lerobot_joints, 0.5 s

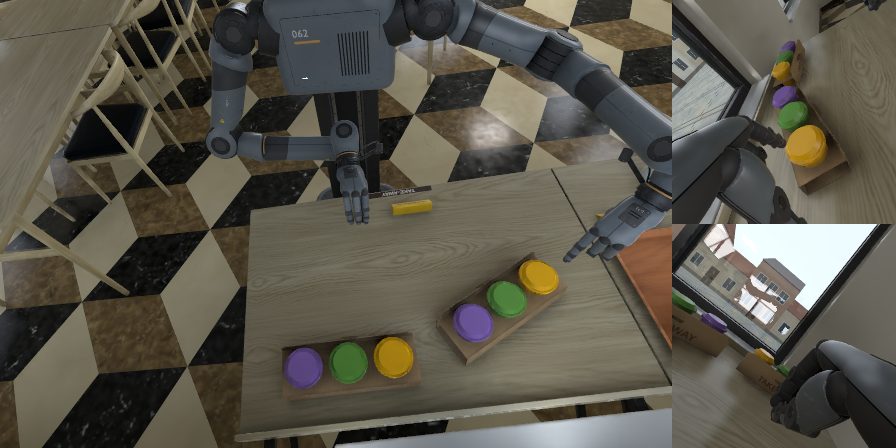R joints 18 29 -84 115 -53 -81 91, 395 52 110, 58 8 -81, 81 10 58, 0, tips 17 40 124, 24 52 125, 6 51 124, -13 52 121. L joints 11 70 1 75 102 -78 -64, 514 542 152, 1 -1 -100, -63 78 -2, 71, tips 17 13 122, 29 -105 124, 6 -44 75, -13 -40 67. Torso joints 664. Base. Camera 909 90 881, -54 -11 -83, -4 99 -11
{"right_j1.pos": 17.6, "right_j2.pos": 28.6, "right_j3.pos": -84.2, "right_j4.pos": 114.5, "right_j5.pos": -53.4, "right_j6.pos": -81.0, "right_j7.pos": 90.7, "right_grip.pos": 0, "right_thumb_x.pos": 16.7, "right_thumb_y.pos": 40.5, "right_thumb_z.pos": 123.7, "right_index_x.pos": 23.9, "right_index_y.pos": 51.8, "right_index_z.pos": 125.0, "right_middle_x.pos": 5.6, "right_middle_y.pos": 50.6, "right_middle_z.pos": 124.2, "right_ring_x.pos": -13.0, "right_ring_y.pos": 51.9, "right_ring_z.pos": 121.2, "left_j1.pos": 11.3, "left_j2.pos": 69.7, "left_j3.pos": 0.5, "left_j4.pos": 74.6, "left_j5.pos": 101.6, "left_j6.pos": -78.1, "left_j7.pos": -64.1, "left_grip.pos": 74, "left_thumb_x.pos": 17.1, "left_thumb_y.pos": 12.6, "left_thumb_z.pos": 121.9, "left_index_x.pos": 29.0, "left_index_y.pos": -105.2, "left_index_z.pos": 123.8, "left_middle_x.pos": 5.6, "left_middle_y.pos": -44.1, "left_middle_z.pos": 75.3, "left_ring_x.pos": -13.1, "left_ring_y.pos": -40.4, "left_ring_z.pos": 66.6, "t1.pos": 663.7, "forward.pos": 0.0, "left.pos": 0.0, "turn_left.pos": 0.0}

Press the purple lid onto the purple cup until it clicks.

{"right_j1.pos": 17.7, "right_j2.pos": 28.6, "right_j3.pos": -84.2, "right_j4.pos": 114.5, "right_j5.pos": -53.3, "right_j6.pos": -80.6, "right_j7.pos": 90.6, "right_grip.pos": 0, "right_thumb_x.pos": 16.7, "right_thumb_y.pos": 43.5, "right_thumb_z.pos": 122.7, "right_index_x.pos": 23.8, "right_index_y.pos": 49.3, "right_index_z.pos": 124.0, "right_middle_x.pos": 5.6, "right_middle_y.pos": 50.6, "right_middle_z.pos": 124.4, "right_ring_x.pos": -13.6, "right_ring_y.pos": 51.9, "right_ring_z.pos": 121.2, "left_j1.pos": 11.3, "left_j2.pos": 68.2, "left_j3.pos": -1.0, "left_j4.pos": 81.6, "left_j5.pos": 100.8, "left_j6.pos": -77.8, "left_j7.pos": -61.9, "left_grip.pos": 74, "left_thumb_x.pos": 16.4, "left_thumb_y.pos": 12.6, "left_thumb_z.pos": 122.1, "left_index_x.pos": 28.5, "left_index_y.pos": -105.0, "left_index_z.pos": 123.9, "left_middle_x.pos": 5.6, "left_middle_y.pos": -43.5, "left_middle_z.pos": 75.6, "left_ring_x.pos": -13.1, "left_ring_y.pos": -40.4, "left_ring_z.pos": 66.7, "t1.pos": 663.7, "forward.pos": 36.4, "left.pos": 1.6, "turn_left.pos": 5.3}
